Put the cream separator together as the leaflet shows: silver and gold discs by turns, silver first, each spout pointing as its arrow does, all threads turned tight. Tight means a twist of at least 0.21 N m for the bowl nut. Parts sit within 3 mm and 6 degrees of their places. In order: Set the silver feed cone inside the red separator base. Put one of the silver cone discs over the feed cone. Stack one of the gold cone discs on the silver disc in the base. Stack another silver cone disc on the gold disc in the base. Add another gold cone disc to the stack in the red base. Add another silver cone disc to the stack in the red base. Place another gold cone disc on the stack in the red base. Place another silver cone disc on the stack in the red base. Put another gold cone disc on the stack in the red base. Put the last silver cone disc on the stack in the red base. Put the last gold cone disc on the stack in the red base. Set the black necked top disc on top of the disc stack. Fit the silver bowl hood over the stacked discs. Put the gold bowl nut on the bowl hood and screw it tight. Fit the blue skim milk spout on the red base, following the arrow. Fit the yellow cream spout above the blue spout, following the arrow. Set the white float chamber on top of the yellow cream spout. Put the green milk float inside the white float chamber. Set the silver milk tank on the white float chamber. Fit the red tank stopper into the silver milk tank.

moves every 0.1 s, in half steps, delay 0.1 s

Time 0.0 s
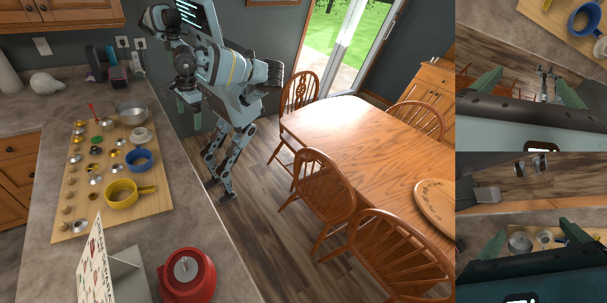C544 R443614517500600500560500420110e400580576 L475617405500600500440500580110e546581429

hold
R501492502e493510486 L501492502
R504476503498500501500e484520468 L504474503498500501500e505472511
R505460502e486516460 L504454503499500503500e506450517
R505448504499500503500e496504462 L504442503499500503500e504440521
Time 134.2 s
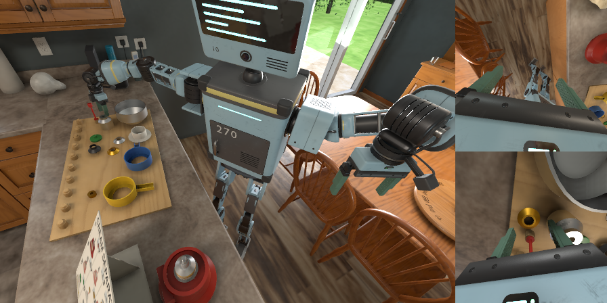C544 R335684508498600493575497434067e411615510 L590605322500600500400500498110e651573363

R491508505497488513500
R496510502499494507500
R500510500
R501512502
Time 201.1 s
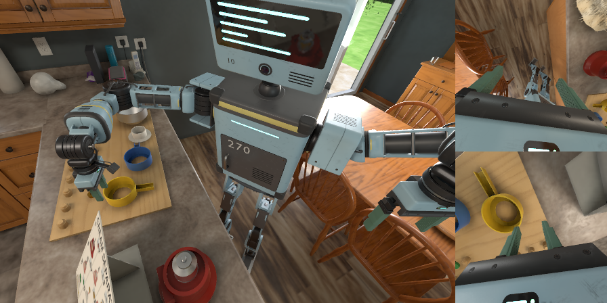C544 R400663356500600500517500402044e404609433 L601605299500600500400500499110e663572340

R401560566501478502500
R410566562499484503500
R424568553499488503500
R454560533501492502500e501508506
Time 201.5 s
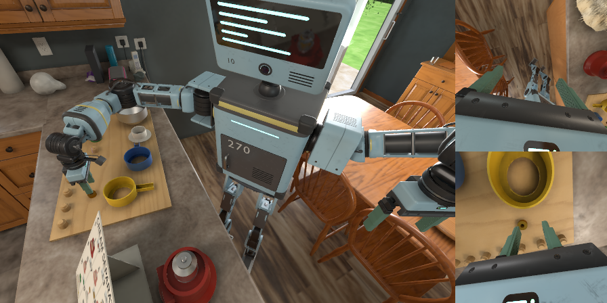C544 R379676371500600500533500406044e404613443 L601605299500600500400500499110e663572340

R481546512
R497526499
R500514500500500500500
hold
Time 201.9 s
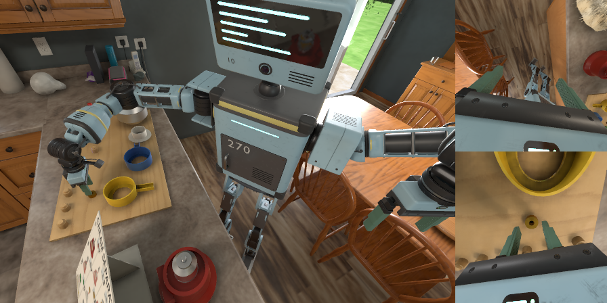C544 R373687376500600500537500407044e404615444 L601605299500600500400500499110e663572340

R500500500
hold
hold
R497514499
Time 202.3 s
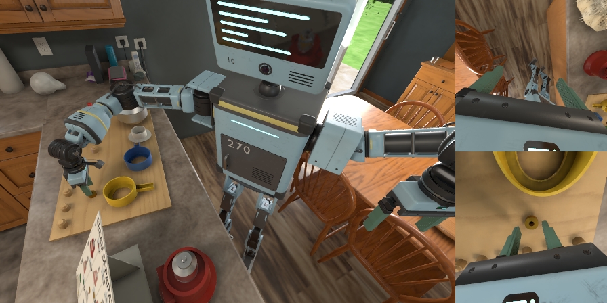C544 R373687376500600500537500407044e404615444 L601605299500600500400500499110e663572340

R494526496
R496532497
R499530498
R500526500
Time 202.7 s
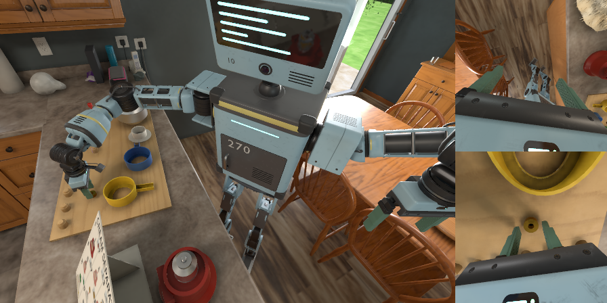C544 R373692375500600500537500407044e404617442 L601605299500600500400500499110e663572340

R500518500
R500510500
hold
hold
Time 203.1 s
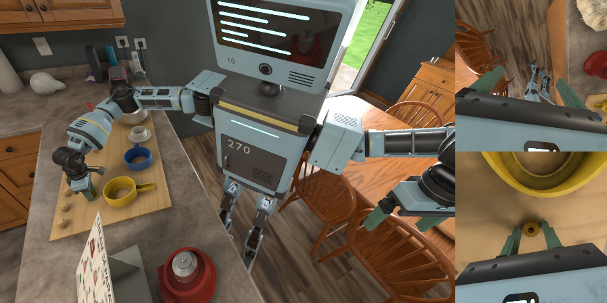C544 R373696375500600500537500407044e404618441 L601605299500600500400500499110e663572340

hold
hold
R500500500500500500477
hold
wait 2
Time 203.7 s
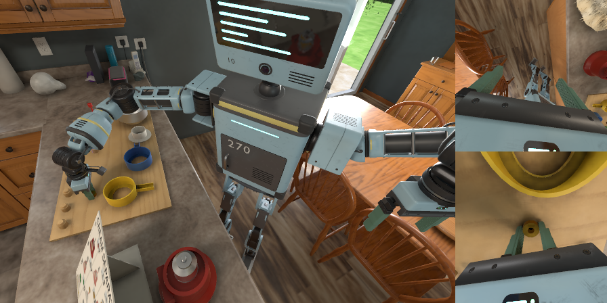C544 R373696375500600500537500407031e404618441 L601605299500600500400500499110e663572340

R500488500
R502468499
R510444493500498500500
R527424482500496500500
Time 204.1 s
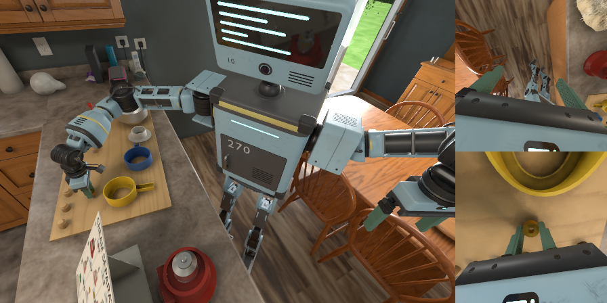C544 R373691375500600500537500407031e404617442 L601605299500600500400500499110e663572340

R552422466500494500500
R580434446500488500500
R599448434502482499500e498482461
R605456428502478499500e499480445
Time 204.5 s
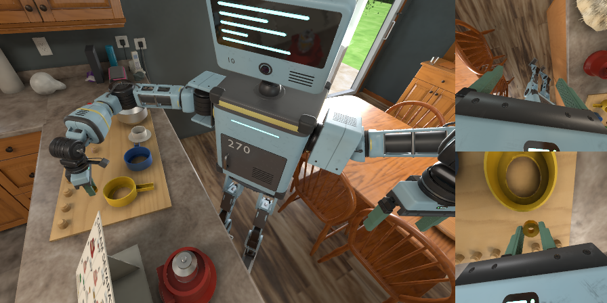C544 R386676366500600500543500410031e404614441 L601605300500600500400500499110e663572340

R607460427500476500500e500484439
R608460426499474498500e506486432
R608460429499474498500e510484423
R608460426500472500500e514480418
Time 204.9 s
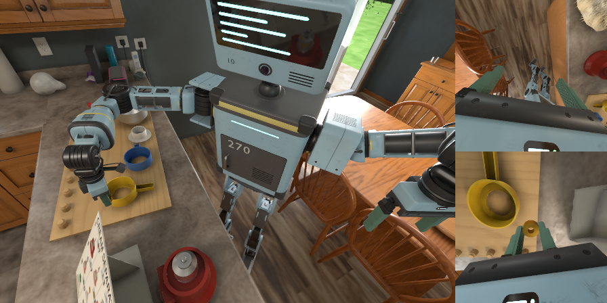C544 R409667350500600500559500419031e404610428 L601605299500600500400500499110e663572339

R609466428502470499500e521484409
R608460426500470500500e527482408
R607458427500470500500e536478408
R607462427500470500500e544478406
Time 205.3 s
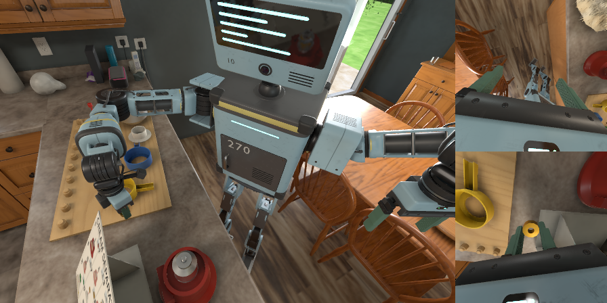C544 R432659333500600500576500435031e408606409 L601605299500600500400500499110e663572340

R608460426497472499500e554476407
R609462428499472498500
R607462427500474500500
R607466427500476500500
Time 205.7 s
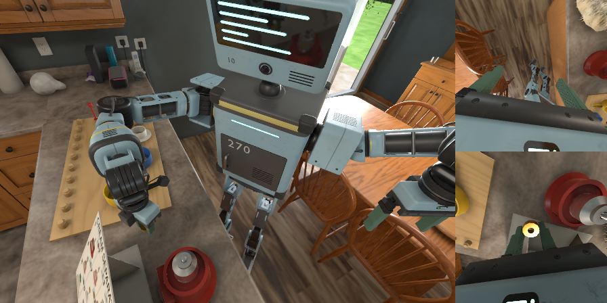C544 R455650317500600500588500452031e420601388 L601605299500600500400500499110e663572340

R606468430498480501500
R599474434498482501500
R580490446500486500500
R550508466
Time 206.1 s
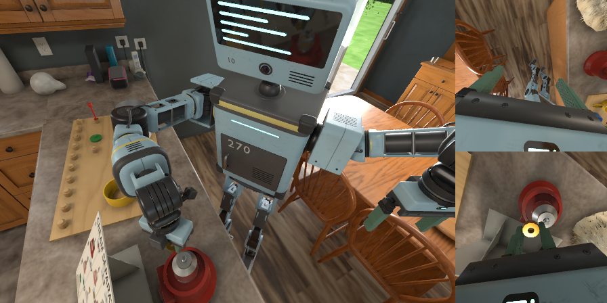C544 R477644301500600500594500466031e438597369 L601605299500600500400500499110e663572340

R523516484497498499500
R508510494497498499500
R502504499
hold
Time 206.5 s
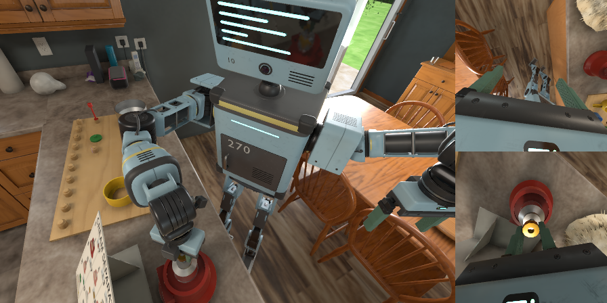C544 R481647298500600500595500468031e445598365 L601605299500600500400500499110e663572340

hold
hold
hold
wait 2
R501508497
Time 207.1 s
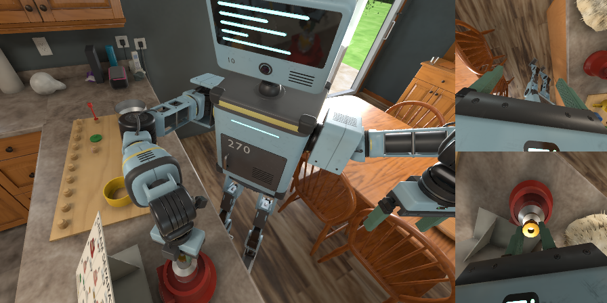C544 R482647298500600500595500468031e445599365 L601605299500600500400500499110e663572340

R501518497
R502524499
R500522500
R500514500
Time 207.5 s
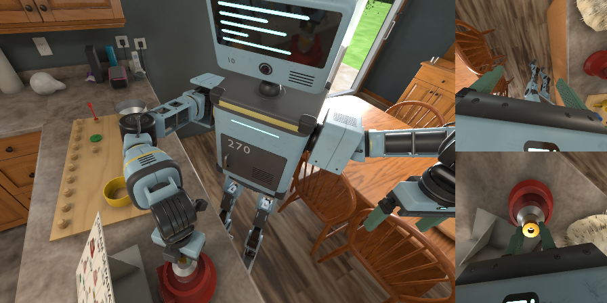C544 R482650297500600500595500468031e445600364 L601605299500600500400500499110e663572340

hold
hold
R500500500500548500506
R500502500502596499500
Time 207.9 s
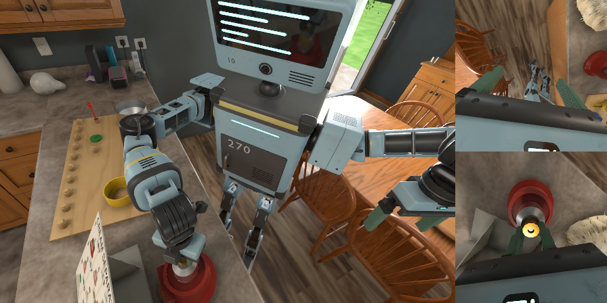C544 R482651297500600500595500468031e445601364 L601605299500600500400500499110e663572340

R500502500502612499500e502488499
R500502500500608500500
R500500500500582500500
R500500500500554500500
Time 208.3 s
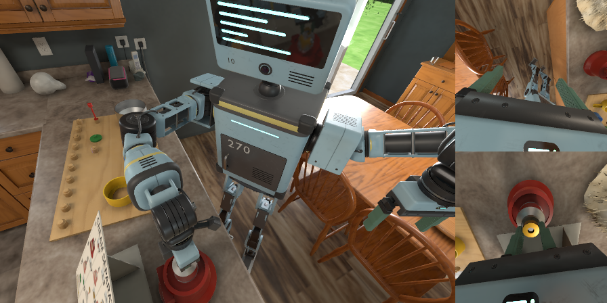C544 R482652297500600500547500412031e445599364 L601605300500600500400500499110e663572340

R502500499499542498500
R502500499499538498500
R502500499500536500500
R501500497500542500500
